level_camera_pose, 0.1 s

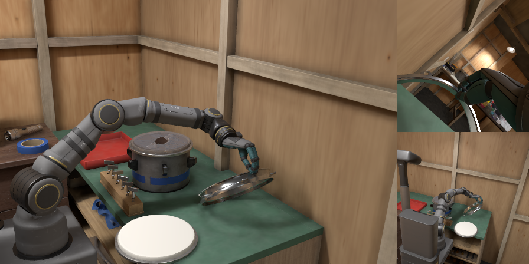R 159 451 1017, 30 82 -49, 43 -58 -69, 0, tips 13 36 104, 19 45 105, 6 45 105. Base. Camera 618, 1 32 95, 100 -2 0
R540613504530582451543442431000t500500500i500500500m500500500 B500500500

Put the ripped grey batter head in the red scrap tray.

R544620498522591465548459423000t505537475i497483491m497482488
